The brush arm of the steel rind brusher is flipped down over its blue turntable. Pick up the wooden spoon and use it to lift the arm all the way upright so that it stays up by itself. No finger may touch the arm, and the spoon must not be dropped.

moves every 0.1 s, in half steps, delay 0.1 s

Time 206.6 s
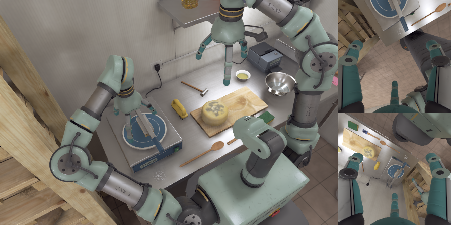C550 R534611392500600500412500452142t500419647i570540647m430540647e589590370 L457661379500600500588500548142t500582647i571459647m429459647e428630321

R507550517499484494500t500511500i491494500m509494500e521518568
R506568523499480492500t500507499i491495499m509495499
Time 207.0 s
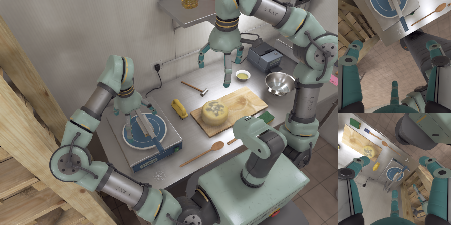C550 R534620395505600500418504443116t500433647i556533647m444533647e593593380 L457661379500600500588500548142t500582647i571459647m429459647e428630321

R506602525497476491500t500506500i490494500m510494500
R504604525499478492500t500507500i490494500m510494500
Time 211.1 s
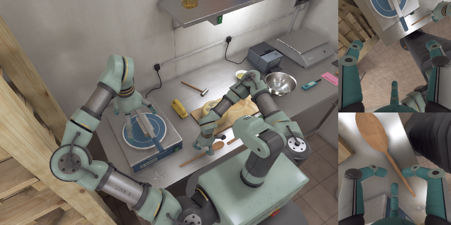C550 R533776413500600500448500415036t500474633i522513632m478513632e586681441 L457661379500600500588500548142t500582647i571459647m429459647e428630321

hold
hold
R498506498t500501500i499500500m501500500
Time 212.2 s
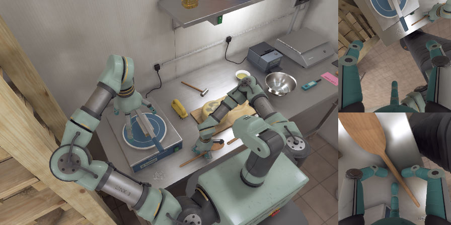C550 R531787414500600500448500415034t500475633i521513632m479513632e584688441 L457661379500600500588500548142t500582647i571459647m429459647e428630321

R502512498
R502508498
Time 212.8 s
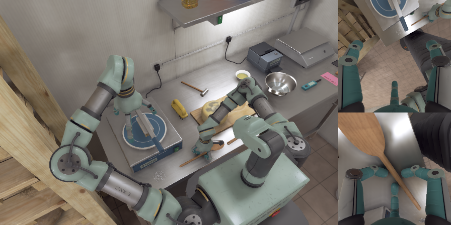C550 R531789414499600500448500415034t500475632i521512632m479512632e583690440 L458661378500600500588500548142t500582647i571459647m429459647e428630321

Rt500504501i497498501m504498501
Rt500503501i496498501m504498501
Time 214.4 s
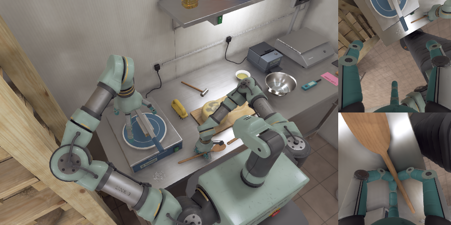C550 R532789413499600500448500415006t500490629i512508630m492500628e583690440 L458661379500600500588500548142t500582647i571459647m429459647e428630321

hold
hold
R502492500
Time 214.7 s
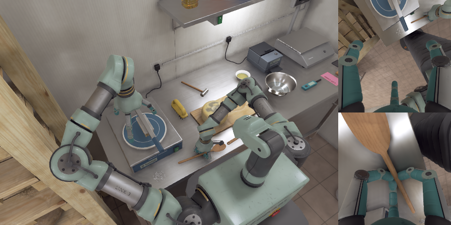C550 R532789413499600500448500415006t500490629i512508630m492500628e583690440 L457661379500600500588500548142t500582647i571459647m429459647e428630321

R500482500
R496464499t500509494i481486483m516500490
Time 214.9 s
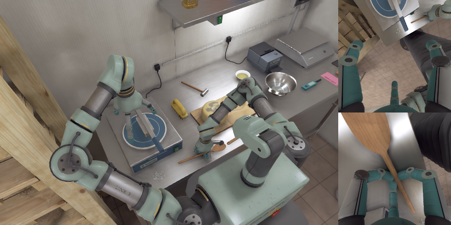C550 R532789414499600500448500415006t500490629i512508631m492500628e583690440 L457661379500600500588500548142t500582647i571459647m429459647e428630321

R490448498504496501500
R480432501510488504500
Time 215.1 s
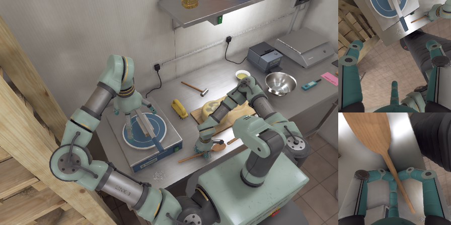C550 R531787414499600500448500415006t500490629i512508631m492500628e583688441 L457661379500600500588500548142t500582647i571459647m429459647e428630321

R465422502515480507500e472434497
R453420504518474511500
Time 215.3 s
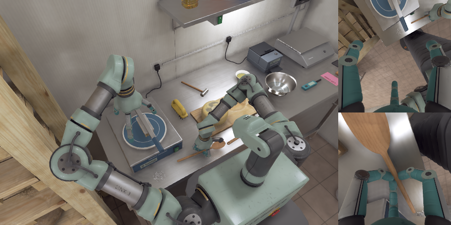C550 R530781414499600502450501413006t500490629i513508631m492500629e582684441 L457661379500600500588500548142t500582647i571459647m429459647e428630321

R442426505518472515500t500508494i481485482m516501490
R436434507515472519500
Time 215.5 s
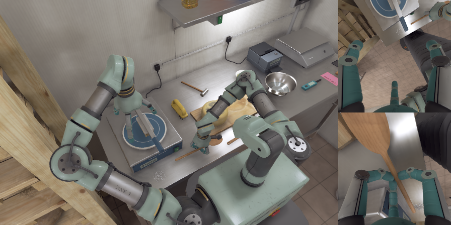C550 R525774415495600508457505410006t500490629i513508631m492500629e579678440 L458661379500600500588500548142t500582647i571459647m429459647e428630321

R430440508512474522500
R427444510510476526500
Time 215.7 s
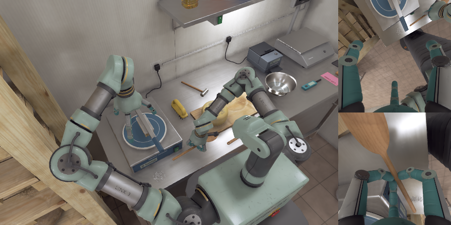C550 R519768416489599512465508407006t500490629i513508631m493501628e577673440 L457661378500600500588500548142t500582647i571459647m429459647e428630321

R428448508509478528500t500508495i481486482m516502491e496480497
R427452510507478530500e498488498
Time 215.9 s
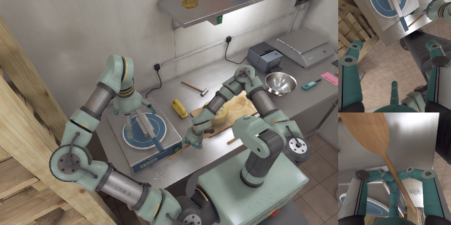C550 R512763417480597514472508404006t500490629i513508631m493501628e576671439 L457661379500600500588500548142t500582647i571459647m429459647e428630321

R428456508507480532500
R430458508507480534500
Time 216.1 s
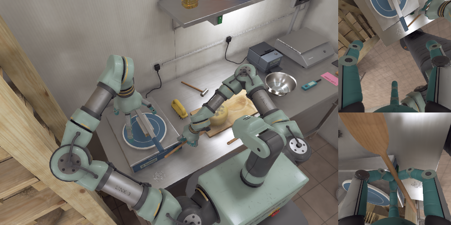C550 R505758418471594515477509403006t500490629i513508631m493501629e576669439 L457661379500600500588500548142t500582647i571459647m429459647e428630321

R434462507504482535500
R438464508504482537500
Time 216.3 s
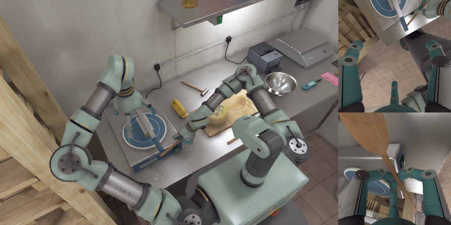C550 R498755419461591515483509402006t500490629i513508631m493501629e577670439 L457661379500600500588500548142t500582647i571459647m429459647e428630321

R442466508504484539500t500507495i481485481m516503492
R448468506504486539500e521542506
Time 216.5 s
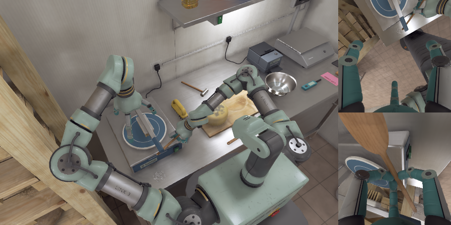C550 R491751419450586514487508401006t500490629i513508631m493501629e578672440 L457661379500600500588500548142t500582647i571459647m429459647e428630321

R457472503504488535500
R467478501503492529500
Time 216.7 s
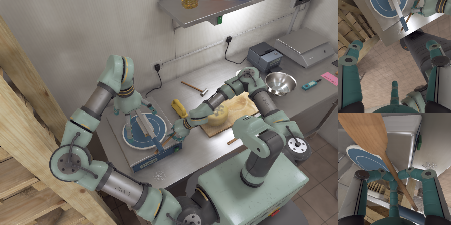C550 R487749420442580512490508401006t500490629i513508631m493501629e581676441 L457661379500600500588500548142t500582647i571459647m429459647e428630321

R476484500502494523500
R488490500
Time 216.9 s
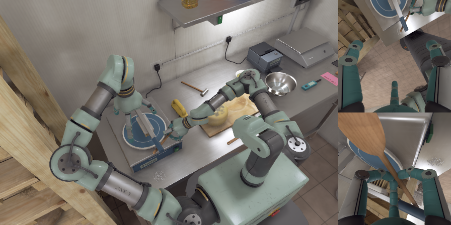C550 R482746420432572511493509401006t500490629i514507631m494501629e582679441 L457661379500600500588500548142t500582647i571459647m429459647e428630321

Rt500509493i479489484m513494487
hold
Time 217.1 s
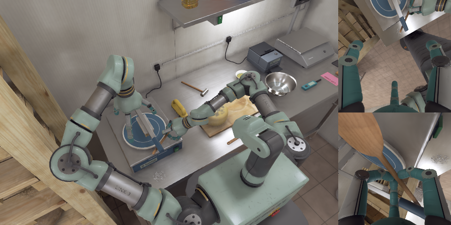C550 R480745421428569510494509401006t500490629i514507631m494501629e584682441 L457661379500600500588500548142t500582647i571459647m429459647e428630321

hold
hold
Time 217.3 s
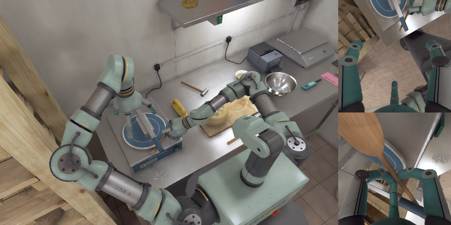C550 R480745421428568510494509401006t500490629i514507632m493501629e584682441 L457661379500600500588500548142t500582647i571459647m429459647e428630321

R505490497500500502500
R505480495499500504500
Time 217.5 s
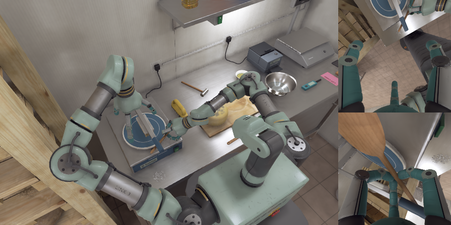C550 R480745421428568510494509401005t500490629i514508632m493501629e584682441 L457661379500600500588500548142t500582647i571459647m429459647e428630321

R507468493499498506500
R508460491497498508500e516484503
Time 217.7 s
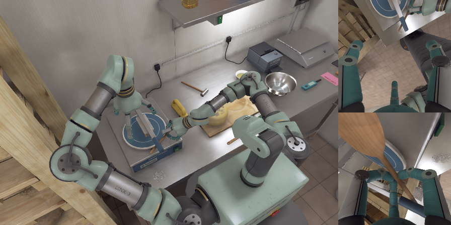C550 R480744421427568510494509401005t500490629i514508632m493501629e584682441 L457661379500600500588500548142t500582647i571459647m429459647e428630321

R508452489496498510500e520476503
R508444489494500509500e516478501
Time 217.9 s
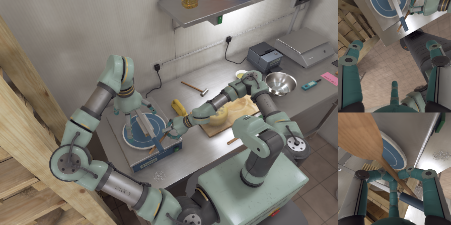C550 R481741420426566510495508400006t500490629i514507632m494500629e586681441 L457661379500600500588500548142t500582647i571459647m429459647e428630321

R508438489495500507500e516472501
R508436491493502507500e518466501
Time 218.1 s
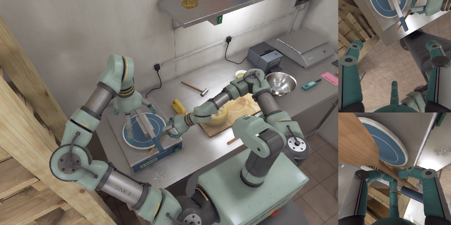C550 R481736419424564509495507400006t500491629i516506632m494500629e587678442 L457661379500600500588500548142t500582647i571459647m429459647e428630321

R507430495491502505500
R505422497489504504500
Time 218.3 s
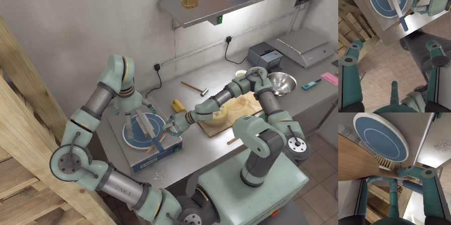C550 R482731418423563508494505400006t500491629i517505633m494501629e589675442 L458661379500600500588500548142t500582647i571459647m429459647e428630321

R504412501486506502500t500508494i476491481m513495488
R503404505484508501500e512434490
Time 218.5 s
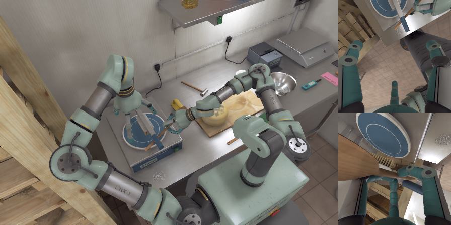C550 R482725418422563507493502400006t500491629i517505633m494501629e590671441 L457661379500600500588500548142t500582647i571459647m429459647e428630321

R501398508480512497500e512424488
R498396512479514494500e505420483
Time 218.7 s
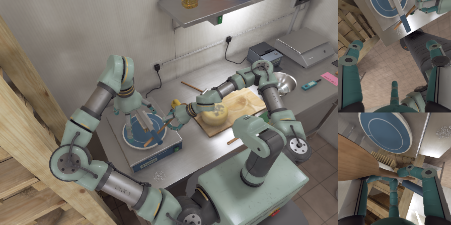C550 R482719418423563506492499400006t500491629i517505633m494501629e592665441 L457661379500600500588500548142t500582647i571459647m429459647e428630321

R495394515479516492500e501422480
R495396519477516492500e499432480
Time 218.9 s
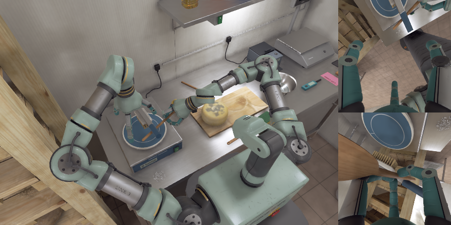C550 R482708420424565505487492401006t500491629i517505633m494501629e592657439 L457661379500600500588500548142t500582647i571459647m429459647e428630321

R492398523477518490500e491440478 L502498498
R490400525477520490500e486446477
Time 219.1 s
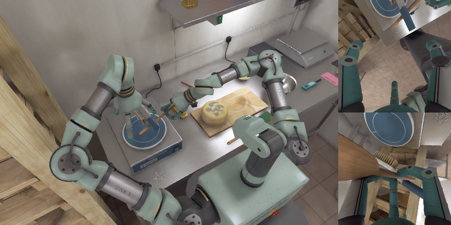C550 R481699421426567504482486403006t500491629i517505633m494501629e592650437 L457661379500600500588500548142t500582647i571459647m429459647e428630321

R489402529480522488500i475492480
R487404530480522488500
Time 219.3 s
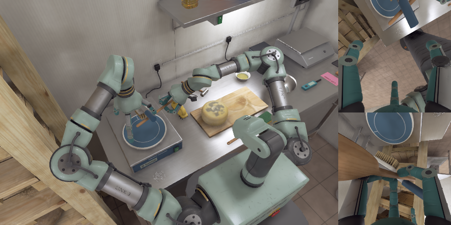C550 R481692423428570504477482404006t500491629i517505633m494501629e591645435 L457661379500600500588500548142t500582647i571459647m429459647e428630321

R484408534480524488500
R482410537481526491500
